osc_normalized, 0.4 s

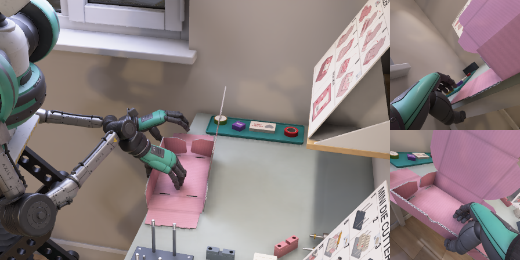R 421 60 821, 1 22 -97, 100 0 1, 55, tips 17 13 125, 21 84 126, 5 84 126, -10 83 121, -28 87 110. L 451 335 806, 76 12 -64, -63 -9 -77, 59, tips 15 -10 125, 21 -84 126, 4 -84 126, -12 -85 122, -27 -87 109. Base. Camera 504 -1256 1704, 0 88 -48, 100 1 2

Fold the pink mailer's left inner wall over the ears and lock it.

[0.000, 0.000, 0.000, 0.000, 0.000, 0.000, -0.09, 0.000, 0.000, 0.000, 0.000, 0.000, 0.000, 0.000, 0.000, 0.000, 0.000, 0.000, 0.000, 0.000, 0.000, 0.000, 0.022, -0.010, 0.102, -0.027, 0.005, 0.000, -0.26, 0.000, 0.000, 0.000, 0.000, 0.000, 0.000, 0.000, 0.000, 0.000, 0.000, 0.000, 0.000, 0.000, 0.000, 0.000, 0.000, 0.000, 0.000]
